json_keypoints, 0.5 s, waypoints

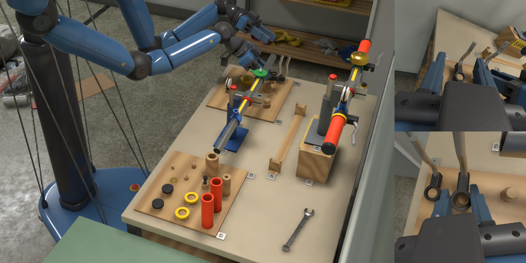R 609 288 77, 68 23 -70, 32 -95 -1, 32. L 572 416 144, 92 -24 -31, -15 -94 30, 47. Base. Camera 1016 -1218 1088, -32 70 -64, 91 40 -1
{"right": {"points": [527.2, 259.8, 160.9, 600.4, 312.4, 77.5, 616.9, 262.9, 77.2]}, "left": {"points": [461.5, 445.4, 180.6, 566.9, 384.9, 153.6, 576.7, 447.7, 133.4]}, "base": [0.0, 0.0, 0.000]}

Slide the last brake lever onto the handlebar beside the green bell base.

{"right": {"points": [484.8, 157.9, 205.2, 550.8, 233.1, 138.1, 562.3, 217.2, 134.6]}, "left": {"points": [511.0, 414.3, 160.3, 575.5, 342.9, 81.2, 604.9, 402.7, 79.3]}, "base": [0.0, -0.1, 0.000]}
